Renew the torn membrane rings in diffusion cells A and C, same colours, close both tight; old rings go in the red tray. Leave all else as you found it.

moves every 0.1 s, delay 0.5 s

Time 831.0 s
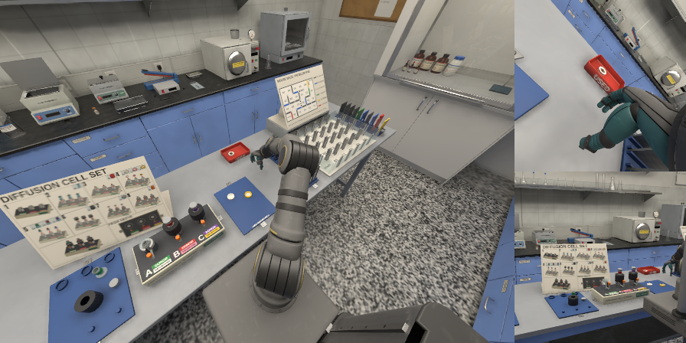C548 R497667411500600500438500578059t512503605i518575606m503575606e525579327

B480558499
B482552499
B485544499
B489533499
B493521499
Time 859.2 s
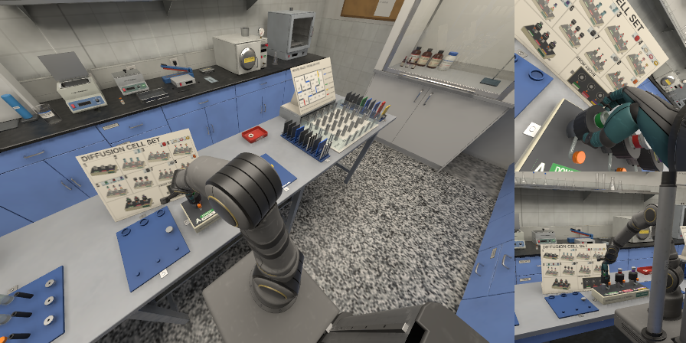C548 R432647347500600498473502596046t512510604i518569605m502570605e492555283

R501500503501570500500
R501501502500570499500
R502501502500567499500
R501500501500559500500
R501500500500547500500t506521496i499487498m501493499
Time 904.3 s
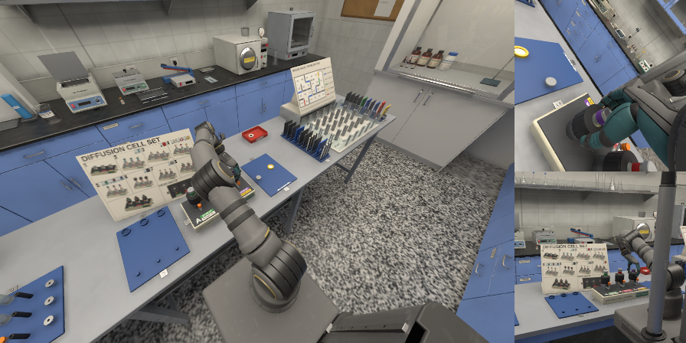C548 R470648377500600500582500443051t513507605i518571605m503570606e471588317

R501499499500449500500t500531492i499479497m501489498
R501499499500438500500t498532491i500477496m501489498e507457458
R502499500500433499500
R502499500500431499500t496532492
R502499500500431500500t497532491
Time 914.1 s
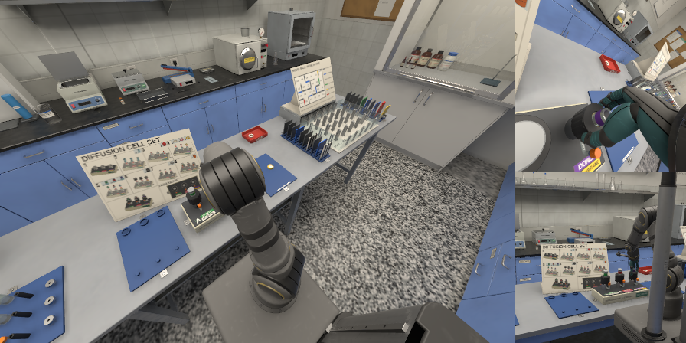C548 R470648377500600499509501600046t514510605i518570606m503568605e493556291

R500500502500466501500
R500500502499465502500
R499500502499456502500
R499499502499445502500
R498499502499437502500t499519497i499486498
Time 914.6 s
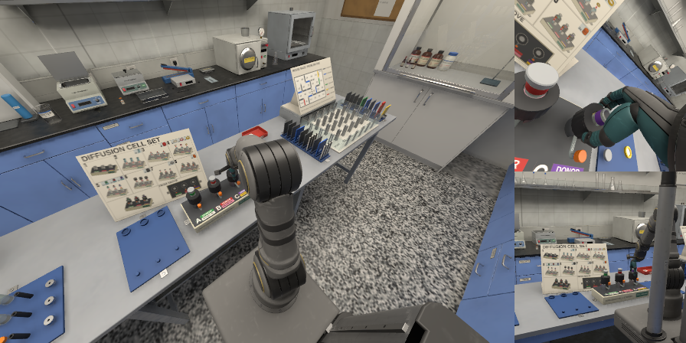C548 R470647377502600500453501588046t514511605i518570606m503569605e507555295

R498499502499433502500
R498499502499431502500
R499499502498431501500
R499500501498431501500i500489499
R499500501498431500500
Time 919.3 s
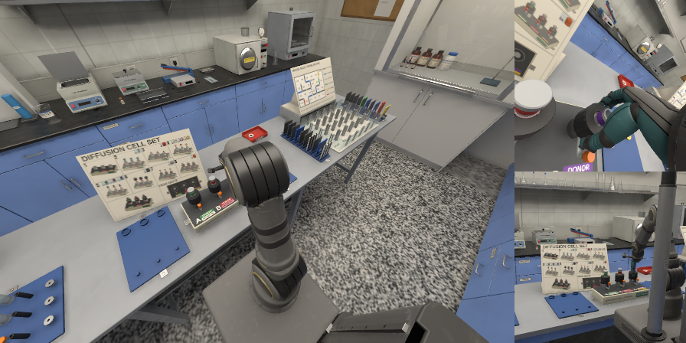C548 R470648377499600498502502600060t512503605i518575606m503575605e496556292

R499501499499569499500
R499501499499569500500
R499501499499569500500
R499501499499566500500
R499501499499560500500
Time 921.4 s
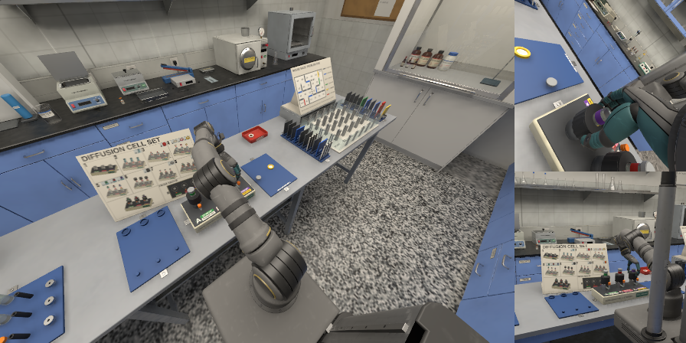C548 R470647377500600500586500449050t513508605i518571606m503570606e472587316

R501499500500431499500t500519498i500488499m501492498
R501499500500430499500t500519498
R502499501500430500500t500521497i499488499m500491499
R502500501500431500500t501521497
R501500501500431500500
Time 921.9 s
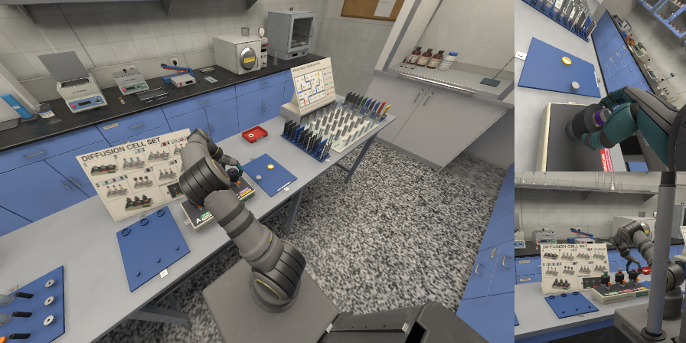C548 R470647377500600500598500522047t513509604i518570605m503569605e472573302

R501500500500433500500
R501500500500442500500
R501500501501453500500
R501500501501461500500
R502500501500465500500
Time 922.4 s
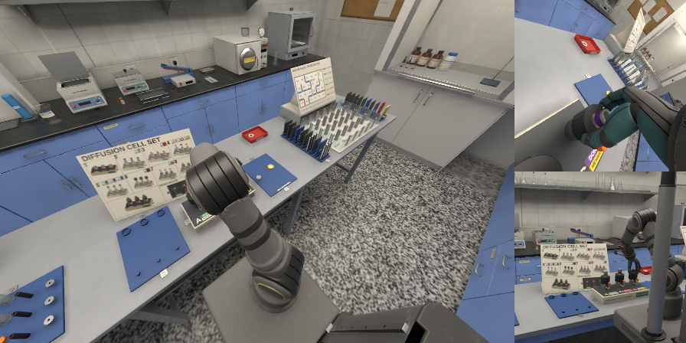C547 R470647377500600499544501590046t514509605i518569606m503567606e487559292

R502500502500466500500e530500513
R502500502500467501500t499520497m501492498
R501500502500466501500
R501500502500465501500
R500500502499456501500
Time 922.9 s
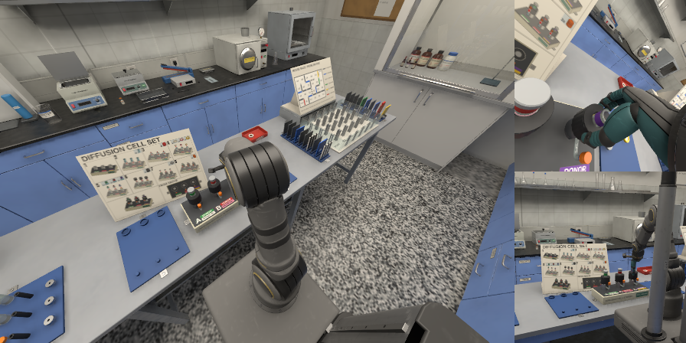C548 R470647377501600500475501597046t514510605i518569606m503568606e502555293

R500500502499445502500t497520496i499487498
R499500503499436502500
R499499503499432502500e523531546
R499499503499431502500
R500499502499431501500
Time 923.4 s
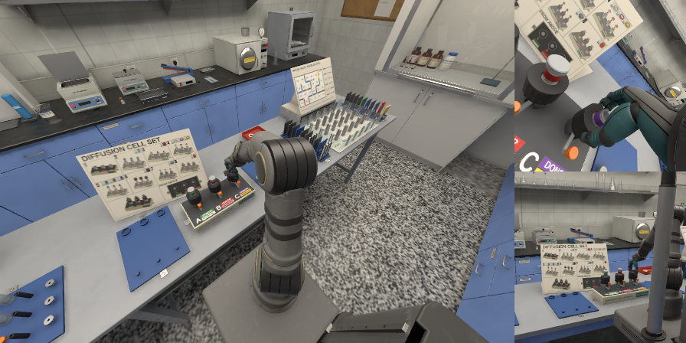C548 R470647377502600500431501573046t514510605i518570606m503568606e513556300

R500500502499431501500i500490499
R500500502499431501500
R499500502499431500500
R499500501499432500500
R500500501499439500500
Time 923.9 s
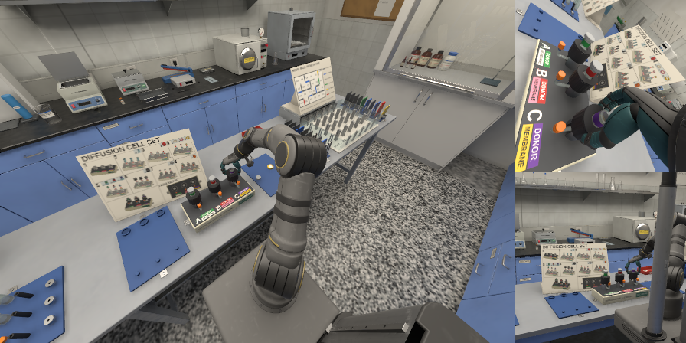C548 R469647377501600501401501487046t513509604i518568605m503567605e521568318

R501500500499449500500
R501500500499466500500i498488498
hold
R500500500499493499500
hold
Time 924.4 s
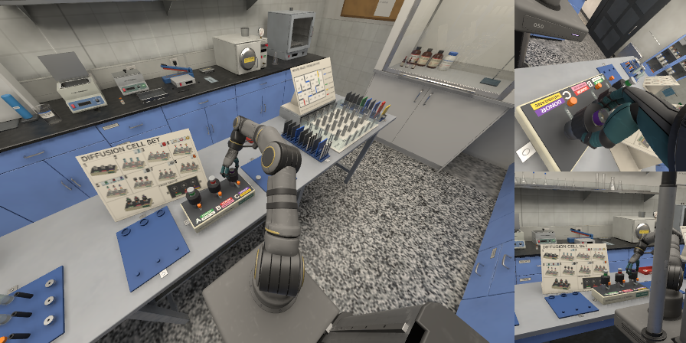C548 R469647377500600501461500408046t514510604i519570605m503568605e511586332

hold
R500499501500500500500
hold
hold
R500500500500501500500t499511499i500493500m501495499
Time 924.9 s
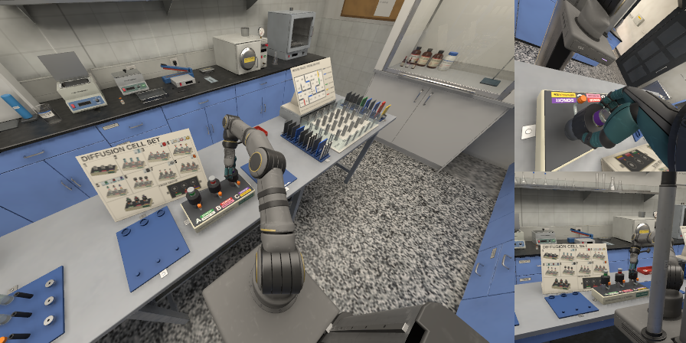C548 R470647377500600500483500401046t513510604i518570605m503568605e505591334

R500500500500504500500t500501500i500499500m500499500
R500500500499510500500t500499500i500501500m500501500
R500500500499519500500t500499500i500502500m500502500
R500500500500536500500t500498500i500502500m500502500
R501499500500552500500t500498500i500503500m500503500
R501498500500564501500t500494500i499505500m500505500
R501499500500569501500t500496500i499503500m500504500
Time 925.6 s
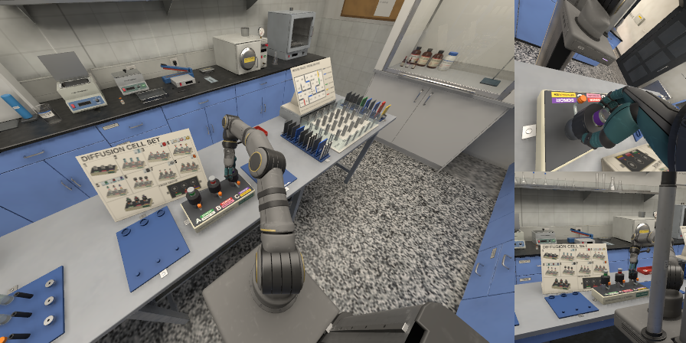C548 R470647377500600501480501402049t513508604i519571605m503570606e506590334

R501499500499571501500
R501499500499571501500
R501499500500571501500i500499500
R502500500500571500500
R502500500500571500500
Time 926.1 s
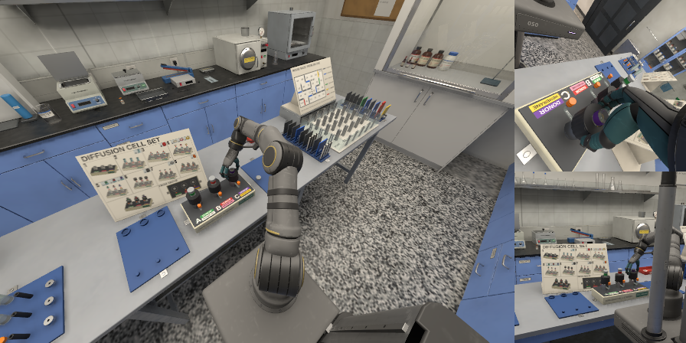C548 R469647377500600501422501438059t513504604i518576605m503574605e518578327

R502500500500569500500t500501500
R502500500501560500500
R501500500501549500500
R501499501501541501500
R500499501501537501500
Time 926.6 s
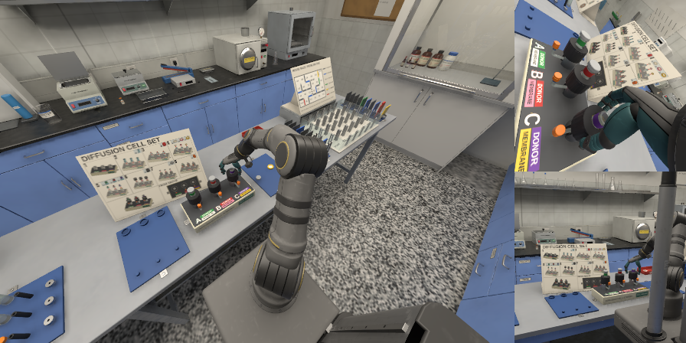C548 R469647377501600500405501533059t513503604i518575605m503575605e520561308

R499498501501536500500
R498498500501535500500e470499485
R499497501501534500500
R500498502501536500500
R501499502500546499500
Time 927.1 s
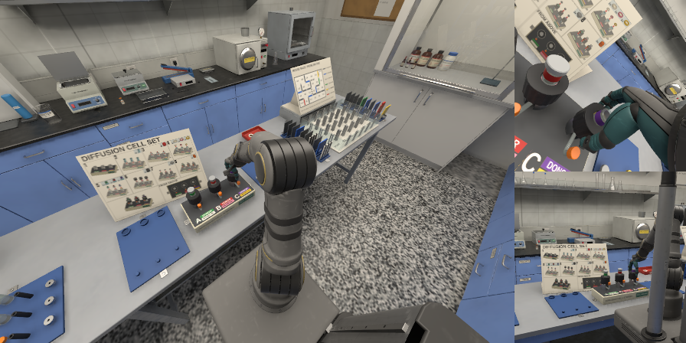C548 R470648377500600499456501590059t513504604i518575605m503575605e508555296

R500498503501557499500
R501498503501566498500
R500498502502570498500
R500499501501571498500
R499500500500571499500
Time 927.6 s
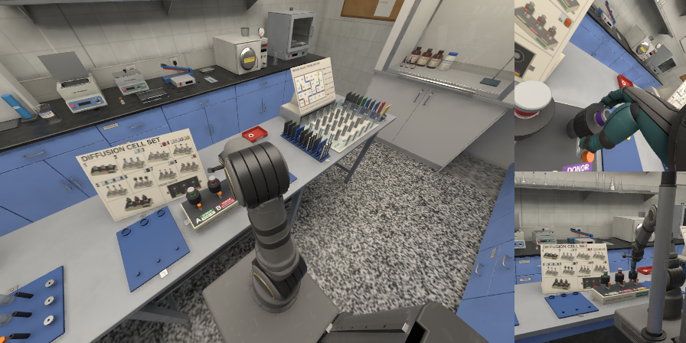C548 R470647377499600498501502600059t513504604i518575605m503575605e496555291

R499501499499570499500
R499501499499569499500
R499501498499563500500
R499501499499554500500
R500501499499536500500
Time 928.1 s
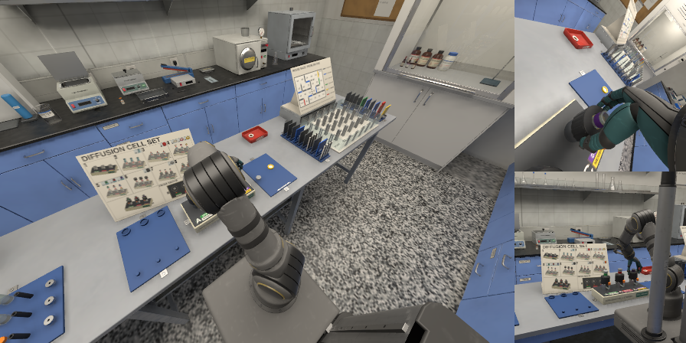C548 R470646378499600501588500547059t513504604i518575605m503575605e478565296

hold
hold
hold
R500500500
hold
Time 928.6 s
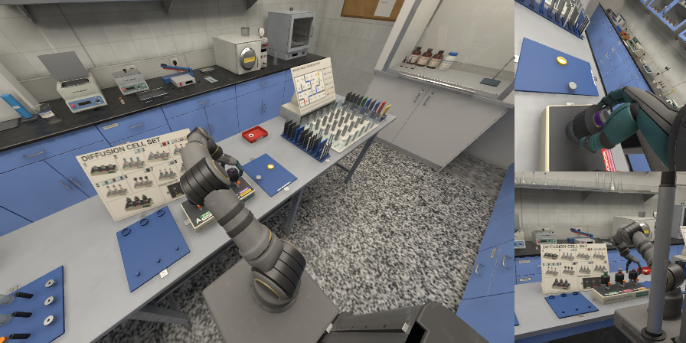C548 R470647377500600501596500473059t513504604i518575605m503575605e471581309

Rt500506500i500494500m500495500
hold
R500500500500498500500t500506500i500494500m500495500
R500500500500496500500t500505500i500500501m500495500
R500499499500491500500t500500501m500495500
R500499499499485500500t500504500i500496500m500499500
R501500499500472500500t500511499i500490499m501497499
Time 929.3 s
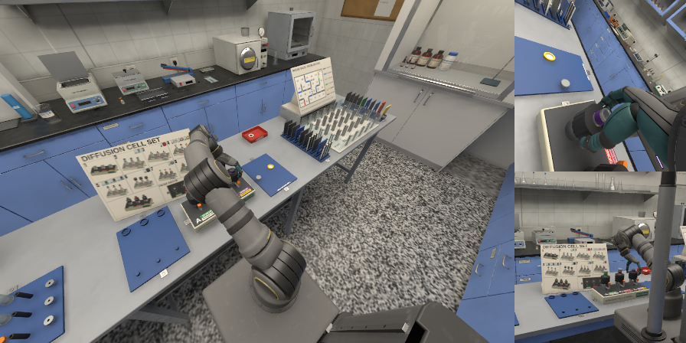C548 R470647377500600500595500470054t513506604i518572605m503573606e471582311

R501500499500455500500t501519497i500487498m501495498
R502499499500440500500t501521497i500487499m501494499
R502499499500432500500i500487499m500493499
R502499500500429500500
R502499501500428500500
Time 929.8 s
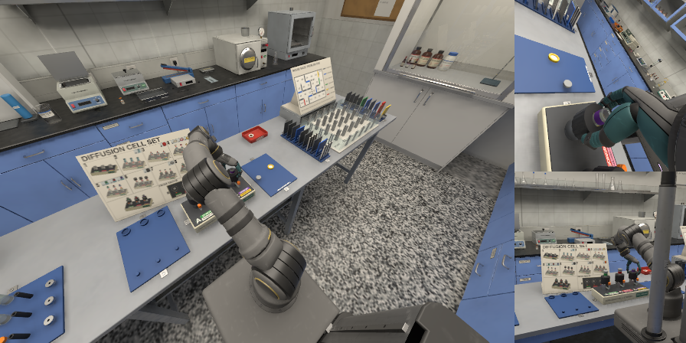C548 R470647377500600500598500481049t513509605i518571606m503570606e471579307

R502499501500428500500t501522496
R502500501500428500500
R502500501500435500500
R501500501500447500500
R501500502501458500500
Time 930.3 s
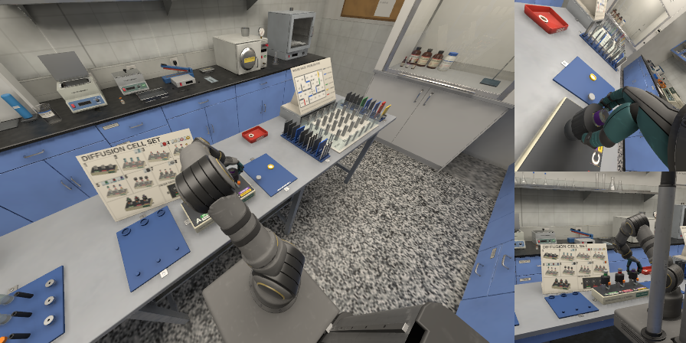C548 R470647377500600500571500570046t513509605i518569606m503568605e481562293

R501500502501464500500
R502500502500466500500
R502500503500466500500
R501500503500466500500e530503516
R501500503500466501500t500520497i499486498
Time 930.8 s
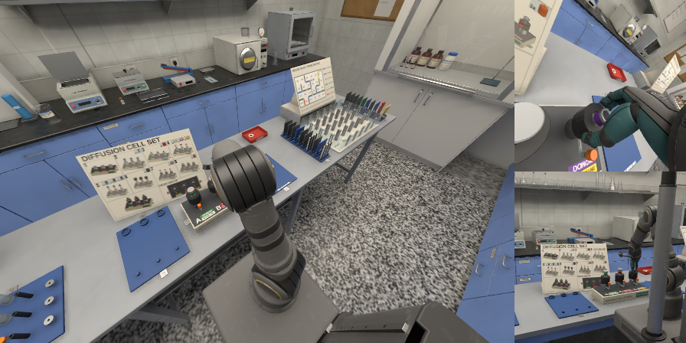C548 R470647377500600499492501600046t513511604i518570606m503569605e498555291

R500500503499462501500
R499499503499452502500
R499499503499441502500e529520537
R498499503499433502500
R498499503499429502500t498520497m501494499
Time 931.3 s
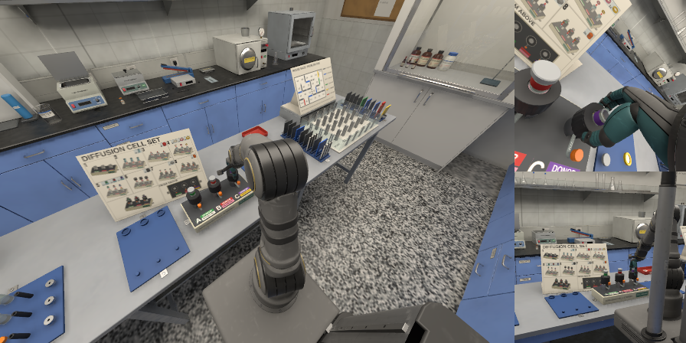C548 R471647377502600500450501587046t514511604i519570606m503569605e510555297

R498499502499428502500
R498499502499428501500
R498500501499428501500
R498500501499428500500
R499500500499428500500
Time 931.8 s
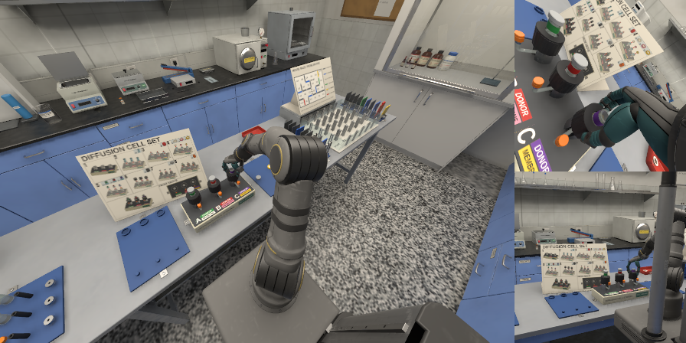C548 R470647378502600501404501528046t514509605i518569605m503568605e520563311

R500500499499432499500
R502500499498445499500t500522496i499488499m500495499
R502499499498461499500
R502499500
R502498500499490499500
